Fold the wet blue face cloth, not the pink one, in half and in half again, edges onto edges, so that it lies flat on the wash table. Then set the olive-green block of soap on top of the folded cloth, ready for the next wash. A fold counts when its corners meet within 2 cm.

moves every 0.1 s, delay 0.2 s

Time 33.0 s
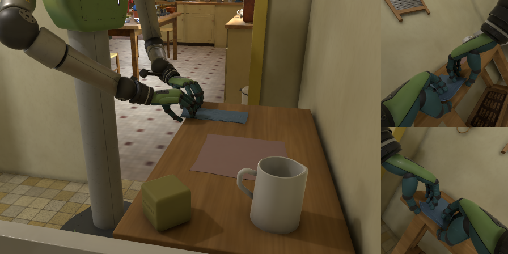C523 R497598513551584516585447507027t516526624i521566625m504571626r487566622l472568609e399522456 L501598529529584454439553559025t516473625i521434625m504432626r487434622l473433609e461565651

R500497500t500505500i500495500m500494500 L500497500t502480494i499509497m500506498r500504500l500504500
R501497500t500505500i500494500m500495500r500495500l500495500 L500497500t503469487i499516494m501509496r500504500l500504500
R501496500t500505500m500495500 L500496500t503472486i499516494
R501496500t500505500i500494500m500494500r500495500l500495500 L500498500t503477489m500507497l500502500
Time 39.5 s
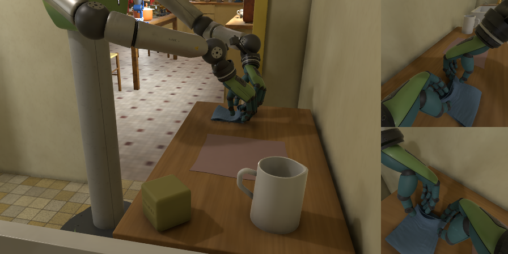C523 R539592500491597523597514480024t515528624i521566625m504566625r487567622l472568610e438520481 L544589516452586480442486580023t515472624i521434625m504434625r487433622l473432609e517541623

R501479493t500489500r500511500l501511500e499486490 L505479506t500511500i500489500m500490500r500489500l500489500
R495474489i500506500m500506500r500506500 L500474512
R491474488 L496474514
R489479491 L494479513m500499500
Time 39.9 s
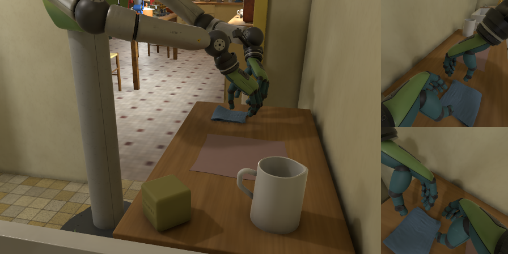C523 R539583497491597523597514479045t515517624i521577625m504577625r487578622l473580610e438515477 L545581519453586480442486580045t515483624i521423625m504423625r487422622l473420609e519538626

R490484493 L494484511
R492489495 L495489508e503493511
R496494497 L497494504
hold
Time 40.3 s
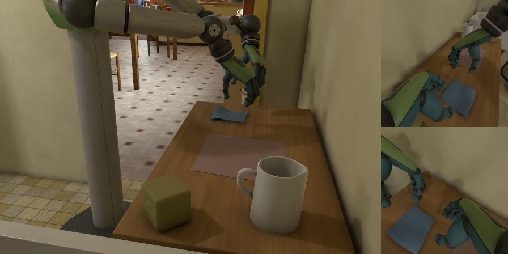C523 R535576493491597523597514479047t515516624i521577625m504577625r487578622l473581610e433512471 L543573523453586480442486580047t515484624i521422625m504422625r487422622l473420609e520535632

hold
hold
R496499491499502499500t500498500i500502500m500502500r500502500l500502500 L493503501503497497500
R492498480498505499500t500493500i500508500m500508500r500508500l500507500 L484506502506495494500
R487496469497508498500t500487500i500513500m500513500r500513500l500508499 L477507502508493492500
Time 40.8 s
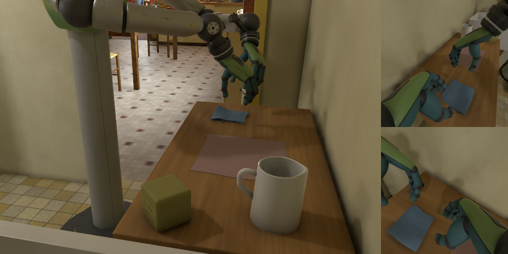C523 R535576493491597523597514479047t515516624i521577625m504577625r487578622l473581610e432512470 L543573524453586480441486580047t515484624i521422625m504422625r487422622l473420609e520534633

R484495463496510498500t500484500i500516500m500516500r500516500l500510497e479493481 L475508502509492491500
R482494459495511498500t500483500i500516500m500517500r500517500l500512495e478491480 L474508502510492490500
R482494457495511498500t500488500i500509501l500510496e478493482 L474509502510492490500
R482495455495511498500i500504500e477495484 L474510502510491489500
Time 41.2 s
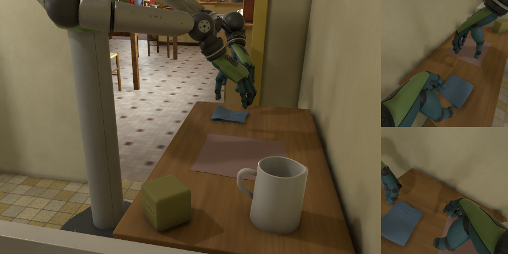C523 R529574478496598518594510466078t515501625i521593625m504593625r487594622l473591608e423509462 L533577525466593487431485571047t515484624i521422625m504422625r487422622l473420609e519536634

R481495455495512498500i500502500e478496486 L475511502509491489500
R482494457494512498500l500501500e478496487 L480514501508492491500
R482494457494511497500e480496489 L486517501507494493500
R482495457495511497500l499502499e481496490 L492517501504497496500
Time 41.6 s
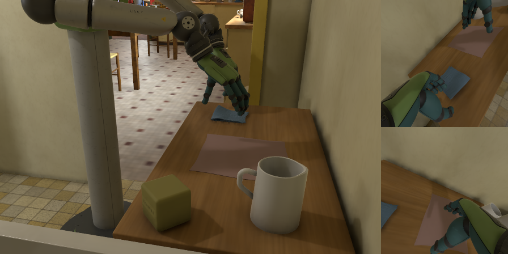C523 R520571459502599510586504449094t515492624i521599626m504602625r487602622l473599605e413508456 L523582527483599497420488559047t515484624i521422625m504422625r487422622l473420609e516542628

R481496455495512498500 L496516501
R482498455495512498500 L499515500
R482500457495511498500l500502499 L500513499
R482500456494511498500 L500511500
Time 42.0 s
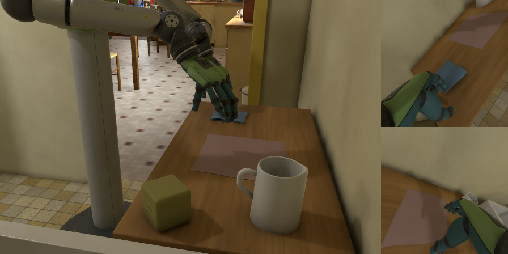C523 R512569439507600501576496435095t515492624i521602626m504602625r487602622l472600605e405507452 L520589527488599501417490554047t515484624i521422625m504422625r487422622l473420609e513545627

R482501456494511498500e489499496 L500509501
R482502456495511497500e491499497 L500506500
R482502456495512497500e492501498 L500504500
R482503457494512498500e495502499 L500502500
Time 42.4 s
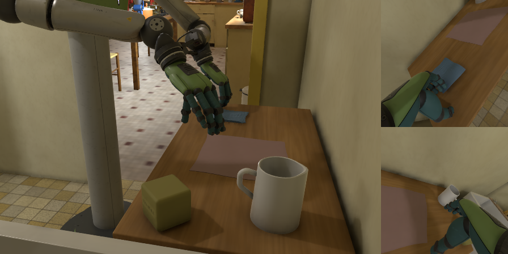C523 R504570419509599492563488424095t515492624i521602626m504602625r487602622l472602604e399507450 L520593527488599501417490555047t515484624i521422625m504422625r487422622l473420609e512546627

R482503456494511498500 L500499500
R483502457495510498500 L500489501
R483502457495510498500 L501477502
R486503465 L504470507
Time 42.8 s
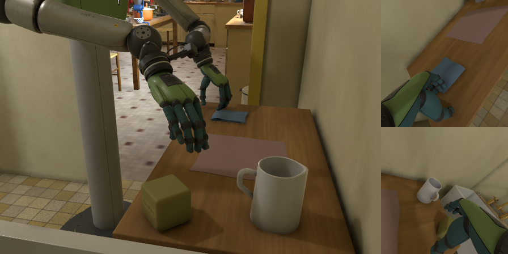C523 R496571400510598482549479415095t515492624i521602626m504602625r487602622l472602604e398508450 L520593527488599501417490555047t515484624i521422625m504422625r487422622l473420609e512545627

R488505470 L506467513
R492507479 L506472516e511485512
R495508486 L506476514
R498505494 L503487508
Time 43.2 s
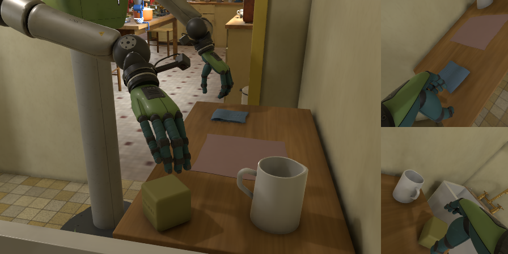C523 R490572385510597479543476413095t515492624i521602626m504602625r487602622l472602604e399509451 L521580531488599501417490555047t515484624i521422625m504422625r487422622l473420609e516540631

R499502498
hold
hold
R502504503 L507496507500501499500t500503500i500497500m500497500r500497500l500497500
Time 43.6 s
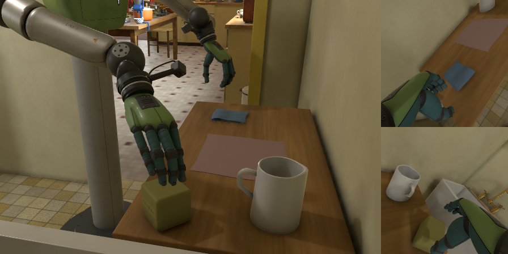C523 R489575382510597478543476413095t515492624i521602626m504602625r487602622l472602604e399510451 L523575534488599501417490555047t515484624i521422625m504422625r487422622l473420609e518538633

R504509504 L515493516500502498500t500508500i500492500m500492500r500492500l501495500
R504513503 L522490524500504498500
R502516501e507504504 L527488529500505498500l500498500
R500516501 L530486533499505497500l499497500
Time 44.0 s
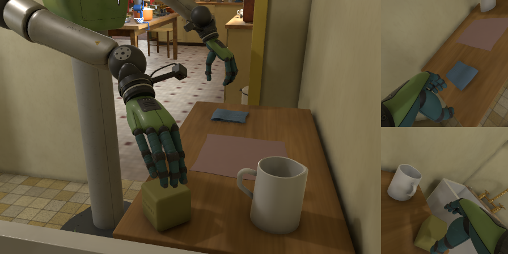C523 R490577383510597478543476413095t515492624i521602626m504602625r487602622l472602604e401512452 L527573539490600501418491557057t515489625i521417625m504417625r487416622l473415609e519534640

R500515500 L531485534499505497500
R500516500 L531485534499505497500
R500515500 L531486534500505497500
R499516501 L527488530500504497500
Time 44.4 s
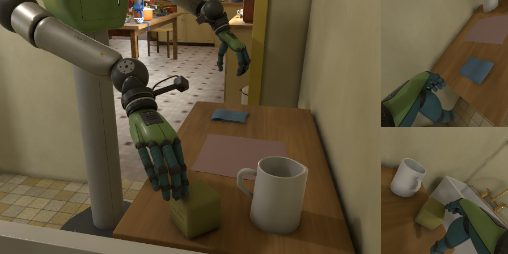C523 R490584383510597478543476413095t515492624i521602625m504602625r487602622l472602604e404514454 L541567553495600501422495563063t515492624i521415625m504415625r487414622l472412609e520521656

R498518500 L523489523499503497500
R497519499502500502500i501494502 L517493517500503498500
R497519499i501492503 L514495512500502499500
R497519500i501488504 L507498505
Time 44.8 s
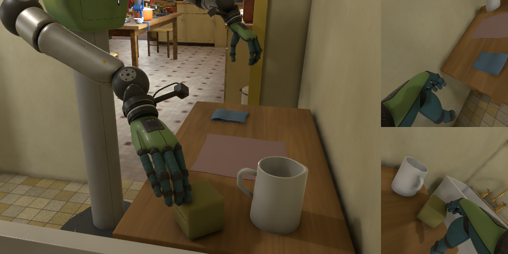C523 R491586383513596475543472414096t515492624i520609623m504602625r487602622l472602604e405516455 L552562565499600500426500567063t515492624i521415625m504415625r487414622l472412609e518510667

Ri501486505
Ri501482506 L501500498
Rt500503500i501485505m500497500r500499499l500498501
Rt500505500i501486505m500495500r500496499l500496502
